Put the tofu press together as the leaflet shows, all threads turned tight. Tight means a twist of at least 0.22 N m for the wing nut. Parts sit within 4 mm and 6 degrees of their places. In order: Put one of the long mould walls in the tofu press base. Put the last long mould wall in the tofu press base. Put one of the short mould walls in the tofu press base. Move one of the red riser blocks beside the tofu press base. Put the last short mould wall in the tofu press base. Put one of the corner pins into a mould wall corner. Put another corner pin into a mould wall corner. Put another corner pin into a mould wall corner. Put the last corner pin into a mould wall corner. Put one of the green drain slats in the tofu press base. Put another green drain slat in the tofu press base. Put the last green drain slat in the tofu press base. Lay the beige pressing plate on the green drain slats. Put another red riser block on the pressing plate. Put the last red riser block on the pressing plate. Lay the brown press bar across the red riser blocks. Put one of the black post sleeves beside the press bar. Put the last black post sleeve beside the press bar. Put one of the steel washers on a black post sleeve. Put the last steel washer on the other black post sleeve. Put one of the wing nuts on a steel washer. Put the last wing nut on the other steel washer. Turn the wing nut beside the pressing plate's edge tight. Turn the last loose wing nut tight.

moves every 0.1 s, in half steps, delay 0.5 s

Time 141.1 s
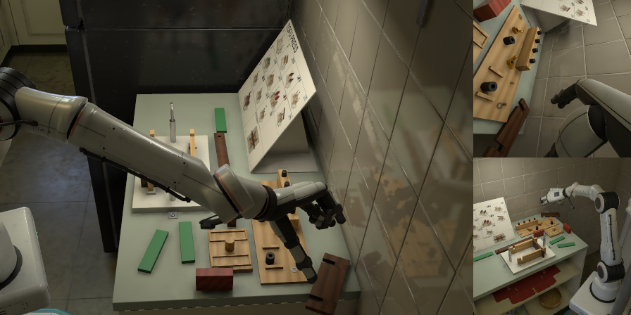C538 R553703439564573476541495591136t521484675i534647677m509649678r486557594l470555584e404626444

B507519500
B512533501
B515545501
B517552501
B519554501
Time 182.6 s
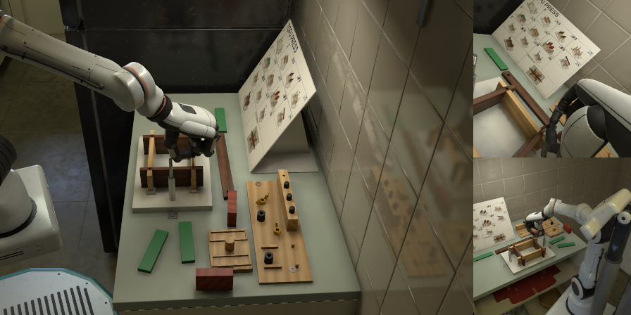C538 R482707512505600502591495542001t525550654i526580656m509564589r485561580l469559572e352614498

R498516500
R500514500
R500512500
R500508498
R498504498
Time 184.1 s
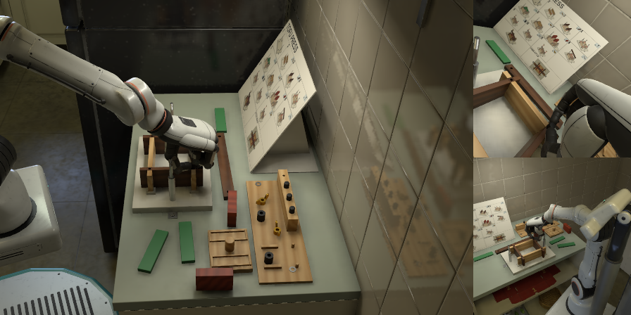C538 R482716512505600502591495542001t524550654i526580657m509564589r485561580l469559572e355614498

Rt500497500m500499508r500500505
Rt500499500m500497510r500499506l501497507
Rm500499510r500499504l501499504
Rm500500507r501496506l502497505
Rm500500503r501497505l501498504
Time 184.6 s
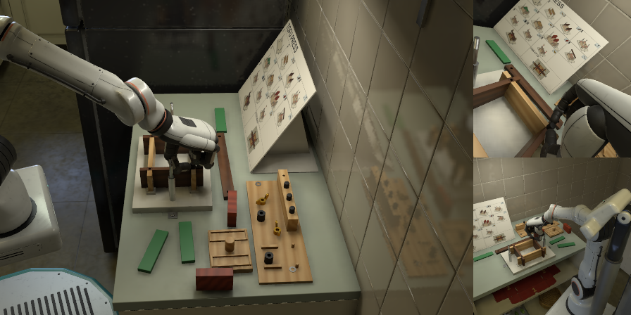C538 R482716512505600502591495542005t524547654i526583657m509564589r485561580l469559572e355614498

Rm500500503r500498505
Rl501500502
Rr500500503l501501502
R500494500
R500478500l500501502
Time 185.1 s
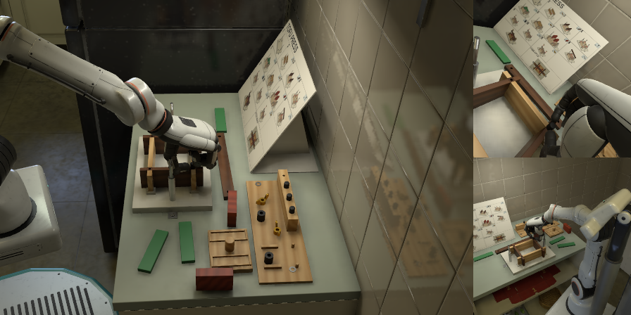C538 R482716512505600502591495542008t524545654i525588657m509562603r486558588l470555580e355614498

R504462496500504500500
R522472486500516500500
R540494478500528500500
R552506476500534500500
R554504474498536500500
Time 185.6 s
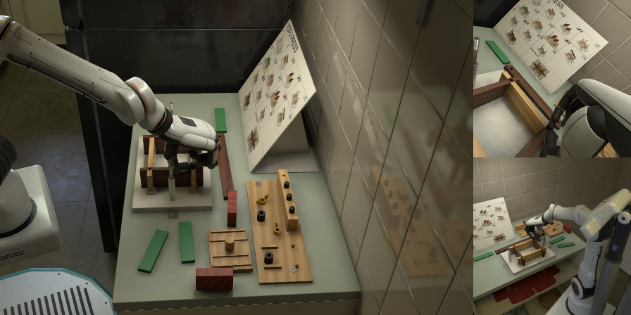C538 R482715512505600502591495542008t524545654i525588657m509561605r486557594l470555583e355614498

R554504472498536500500
R552504472498536498500
R552504474498536498500
R554502474498536498500
R554502472498536498500
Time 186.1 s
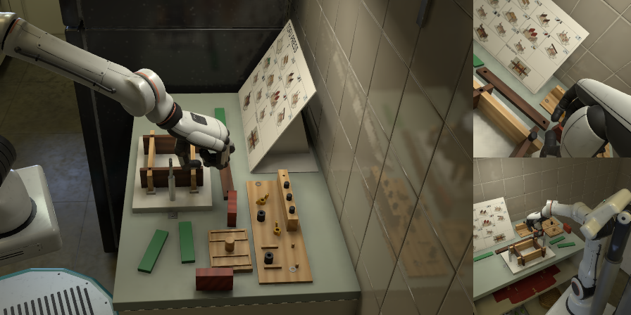C538 R491711508505600501597495522008t524545654i525588657m509561605r486557594l470556585e358614497

R552504472498536498500
R552504472498536498500
R552504474498536498500
R552504474498536498500
R554504472498536500500
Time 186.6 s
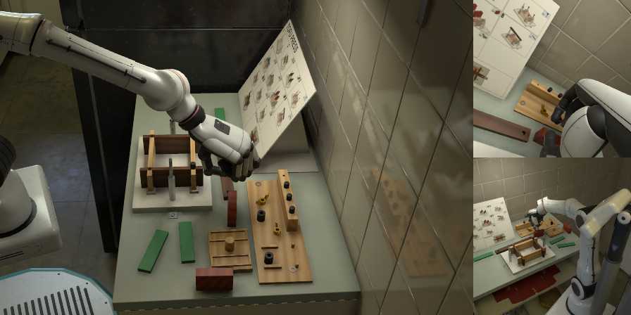C538 R506712500504600500599496488008t524545654i525588657m509561605r486557594l470556585e370615498

R554504472498536500500
R552504474498536500500
R552504474498536498500
R552502474498536498500
R550502474498534500500
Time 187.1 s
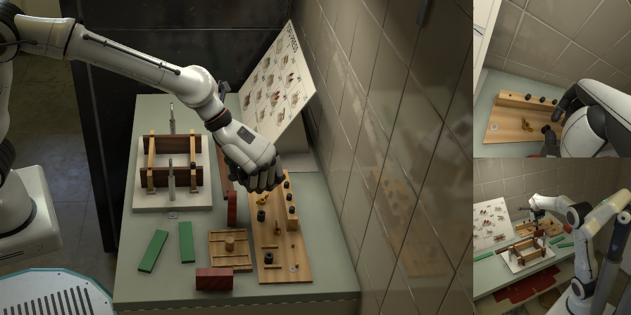C538 R522714492504600499588496452008t524545654i525588657m509561605r486557594l470556585e389620499

R546504476498530500500
R534512482498522500500
R518514490498514500500
R506508496
R500502498
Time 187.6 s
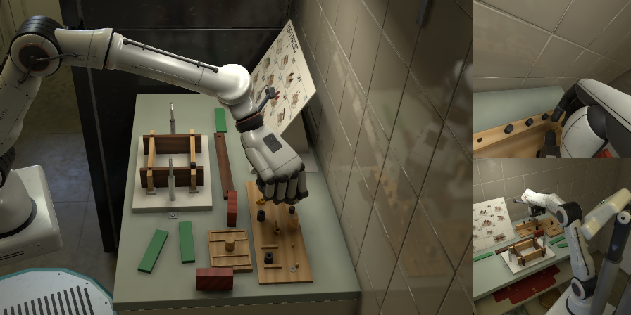C538 R537715485503600498567496426008t524545654i525588657m509561605r486557594l470556585e408630501

R498498500500500498500
R498498500
hold
hold
hold
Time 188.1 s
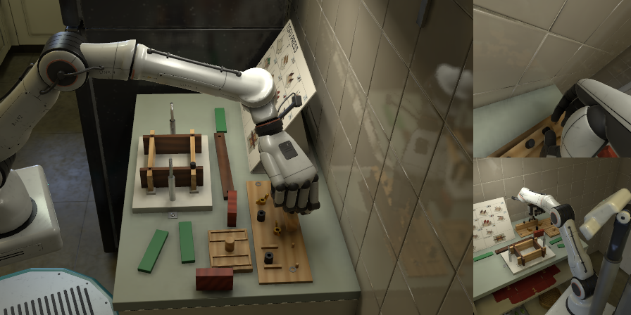C538 R542717483502600497558496418008t524545654i525588657m509561605r486557594l470556585e415636501

hold
R498496500
hold
hold
hold
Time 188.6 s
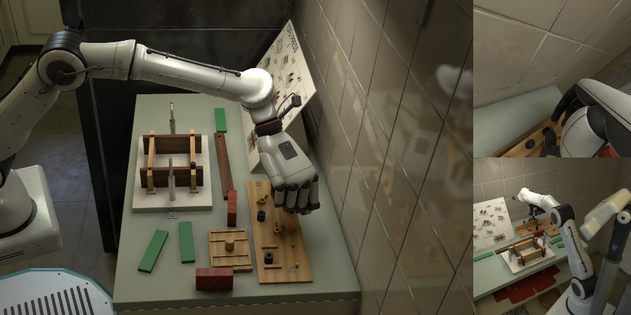C538 R542717483503600497557496418008t524545654i525588657m509561605r486557594l470556585e415636501

R496512500
R494528498498500500500
R494530498
R496518500
R498508500
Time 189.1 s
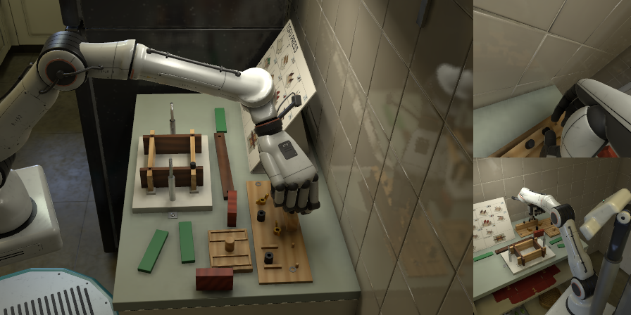C538 R542717483503600497557496418008t524545654i525588657m509561605r486557594l470556585e415636501

hold
hold
Rt500503501i500497500
Rt500505501i500495500
Ri501495500
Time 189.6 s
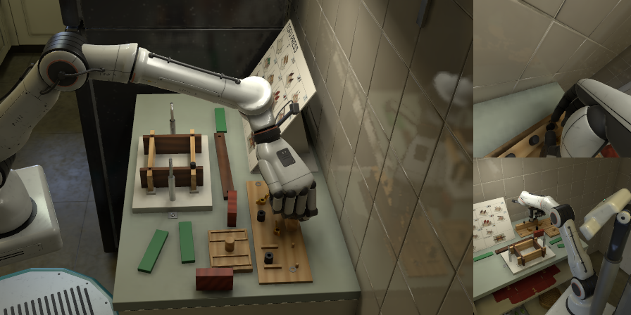C538 R542723482503600496557495418008t524545654i525588657m509561605r486557594l470556585e416636501

Rt500504500i501495500
Ri501495500
Rt500499499i500499499
Rt501501498i500498498m500501500r500500499l500500499
Rt501504497i501496497m500500496r500500496l500500496
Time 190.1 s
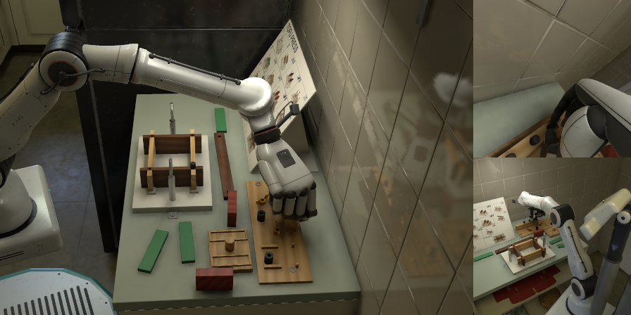C538 R542723482503600496557495418003t524549655i525585657m509561605r486557594l470556585e416637501

Rt501505498i501495498l501501496
Rm500500495r500500496l501501496
Rt500505498i500495498m500500495r500500496l501501496
Rr500500496
Rm500500496r499501496l500501497
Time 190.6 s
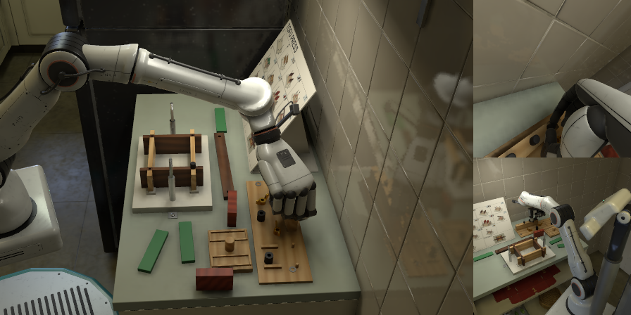C538 R542723482503600496557495418001t524550654i526582656m509562604r486557593l470556584e416637501

R498496500t501505498i501495498m500500496r499501496l500501497
R498488500
R498478500m500500496r500501496l500501497
R498472500
R498470502m500501497r500502498l500501498
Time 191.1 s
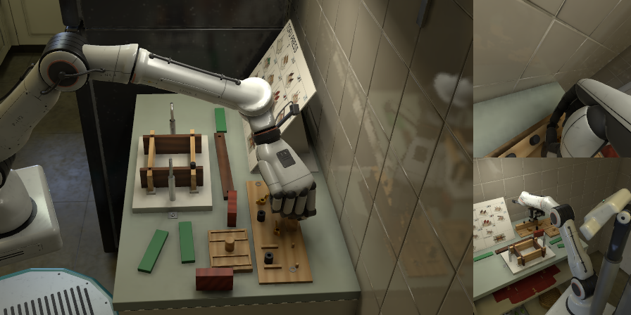C538 R542723482503600496557495418000t524551654i526581656m509562597r487557586l470557577e416637501

R498470502
R498470500m500502498r499502499
R498470500
R498466500
R494456504
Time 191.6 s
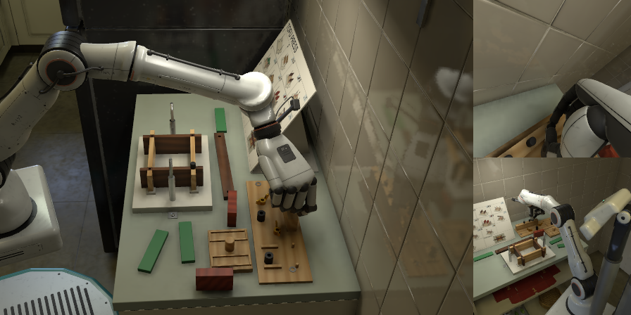C538 R542719482503600496557495418000t524550654i526581656m509562591r486558581l469559573e415636501

R484448510
R454458530
R424476550
R410488561
R410494561
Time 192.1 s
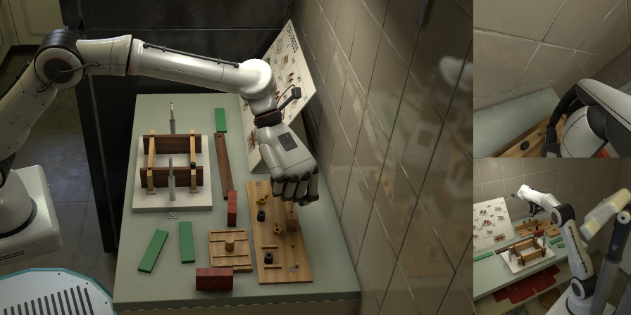C538 R542711483503600496557495418001t525551654i526581656m509564589r485560580l469559572e414635501

R408498561
R408498563
R408498561
R408498561
R408498561
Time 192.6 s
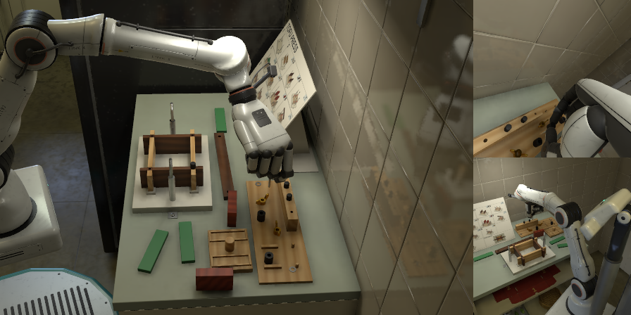C538 R525703494504600496557495418001t525551654i526581656m509564589r485560580l469559572e400626504

R408498561
R408498561
R410498561
R408498561
R408498561
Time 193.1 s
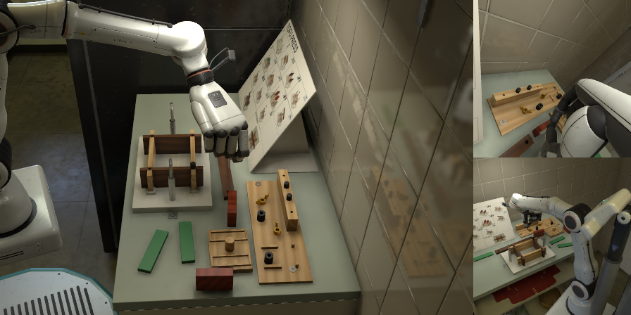C538 R501702511504600496557494418001t525551654i526581656m509564589r485560580l469559572e381618505

R410498561
R410498561
R412498559
R420500556500500504500
R440508542
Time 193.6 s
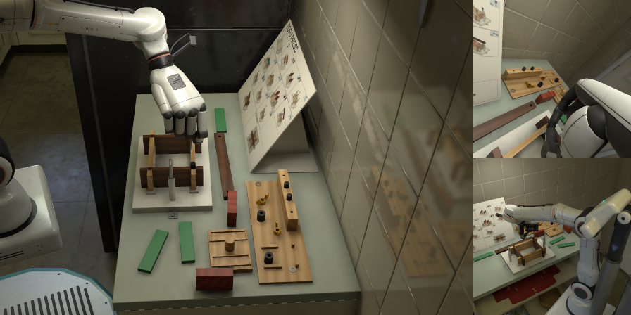C538 R476702527504600496557494418001t525551654i526581656m509564589r485560580l469559572e365615502

R464516524
R484514510
hold
hold
hold
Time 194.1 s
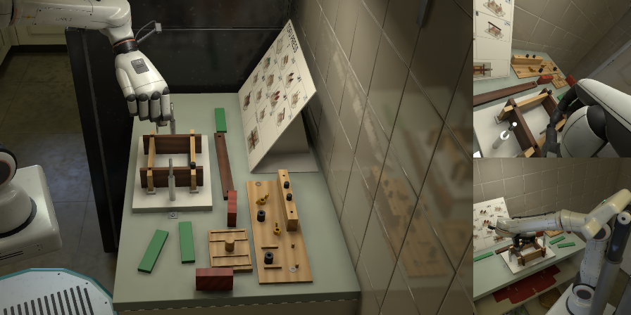C538 R453702543505600495557494418001t525551654i526581656m509564589r485560580l469559572e357614498

hold
hold
R502500498
hold
hold
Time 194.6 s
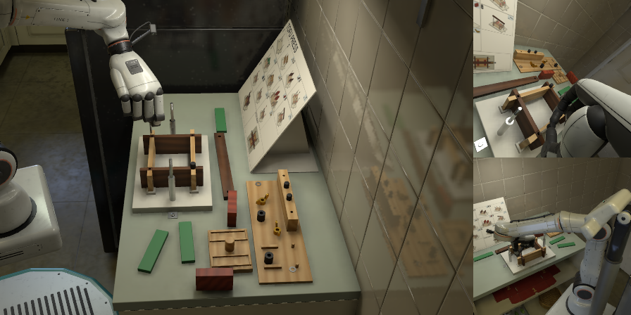C538 R449704545503600496557495418001t525551654i526581656m509564589r485560580l469559572e357614498

hold
R500504498
R500508498498502498500
R500508500
R500506500
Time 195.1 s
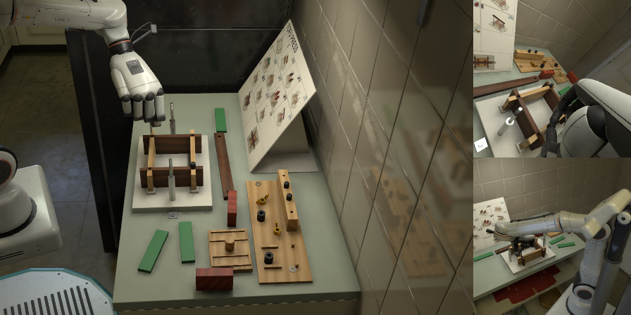C538 R450704545503600496558495418001t525551654i526581656m509564589r485560580l469559572e357614498

R500506498
R500506498
R500504498
hold
hold
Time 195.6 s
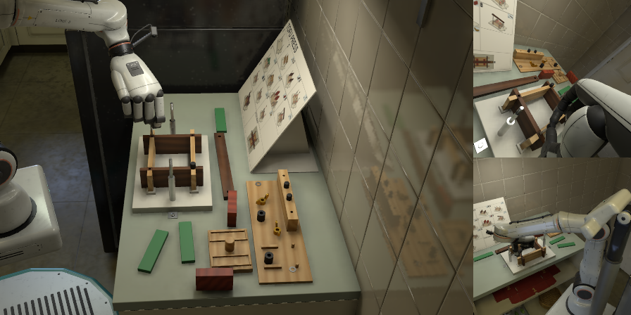C538 R450706545504600495557494418001t525551654i526581656m509564589r485560580l469559572e358614499

hold
R500508498
R500518498
R498524498
R498524500
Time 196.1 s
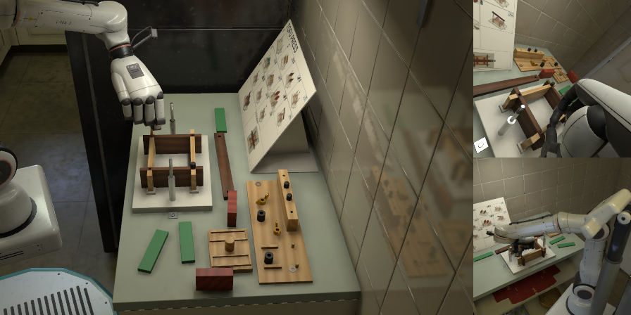C538 R450707545503600495557494418001t525551654i526581656m509564589r485560580l469559572e358614499

R500520500
R500516498
R500512498
R500510498
R500508498
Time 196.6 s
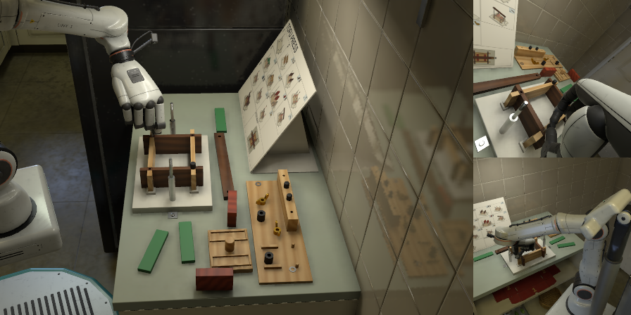C538 R450711545503600495557494418001t525551654i526581656m509564589r485560580l469559572e359614500

R498506498
hold
hold
hold
Rt500502500i500497499
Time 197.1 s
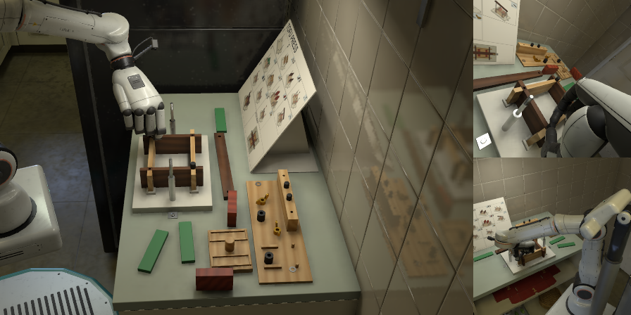C538 R450715545503600495557494418001t525551654i526581656m509564589r485560580l469559572e361614501

Rt501500500i500499500
Rt500499500i500501500
Rt500498499i500502499
Rt500498499i500502499
Rt500497500i500503500
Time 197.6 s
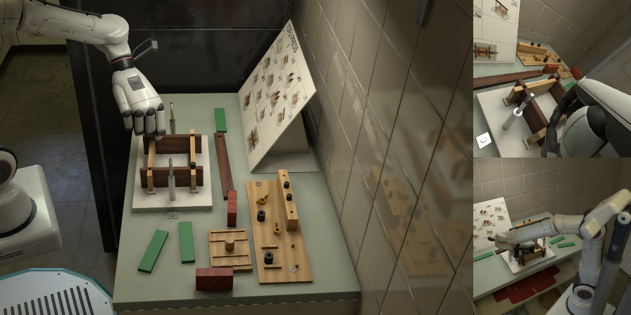C538 R450716545503600495557494418001t525550654i526581656m509564589r485560580l469559572e361614501

Rt500497500i499505500m500499502r500499501l500499501
Rm500499508r500499502l501497504
Rt500499500i500502500m500497510r500498509l501497508
Rt500500501i500501501m499498510r500499507l500500506
Rm499500508l501500503
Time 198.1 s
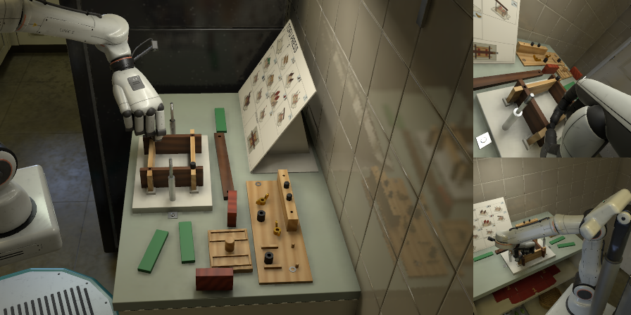C538 R450716545503600495557494418005t525548654i526583656m509564589r485560580l469559572e360614501

Rm500500503r500500503l501500502
Rm500500503r500500503l501500502
Rm500501503r500500503l500500502
Rr500500503l500500502
R500488498
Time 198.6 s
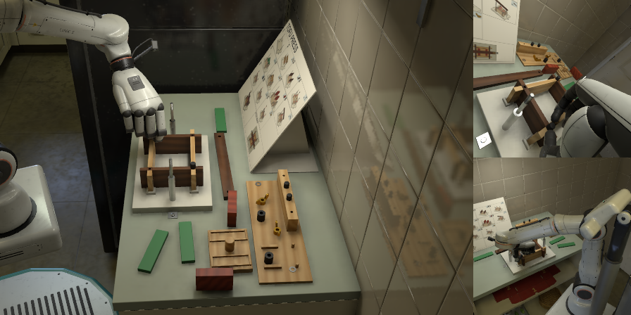C538 R450716545503600495557494418008t524545654i525588657m509561600r486558588l469557580e360614501

R502466498r500499502l501499502
R514454492500492500500t500499500
R534456484500480500500
R550472476500470500500
R558490470502466500500
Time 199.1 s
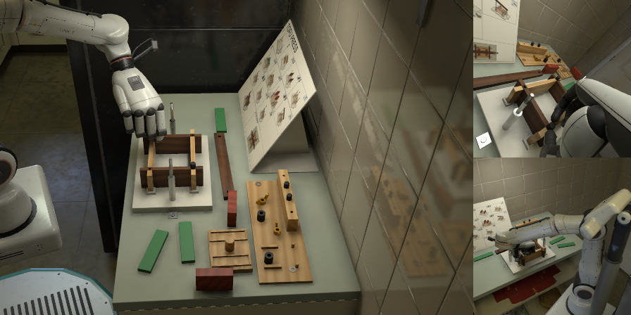C538 R450716545503600495557494418008t524545655i525588657m509562605r486558592l469556583e360614501

R560504468502464500500
R562506470500464498500
R562506470500464496500
R562508470502464496500
R562506468502464498500
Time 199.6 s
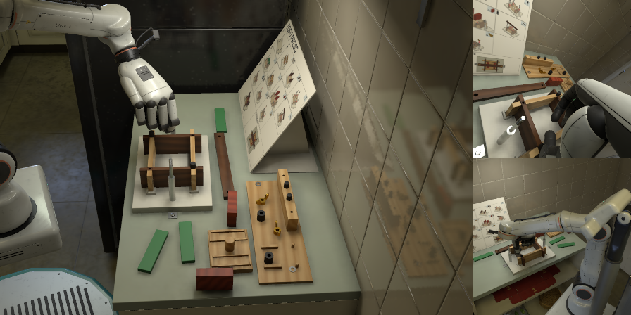C538 R458706542504600496570494429009t524545655i525588657m509562605r486557594l470555584e357614497

R564506470500462498500
R564506470502462496500
R562508470502464496500
R562506470502464498500
R562506470502464498500
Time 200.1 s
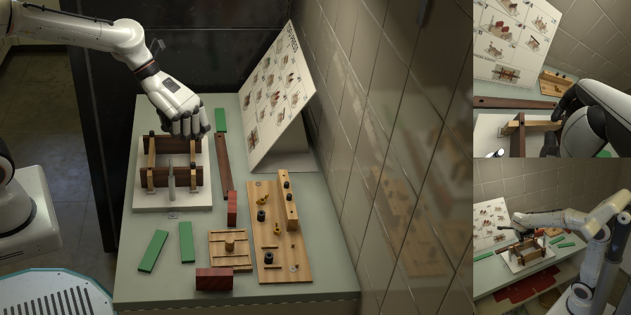C538 R475708534504600498590495456009t524545655i525588657m509562605r486557594l470555584e355614496

R560504470502466496500
R554504472502470496500
R552504474502472498500
R550506476502472498500
R552506476502470498500
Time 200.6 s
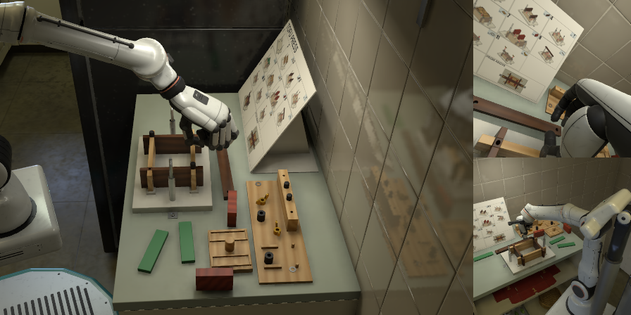C538 R493710527504600499599496491009t524545655i525588657m509562605r486557594l470555584e361614499

R556504474502468498500
R560504474502466498500
R560506474502466498500
R562506472502464498500
R562506470502464498500
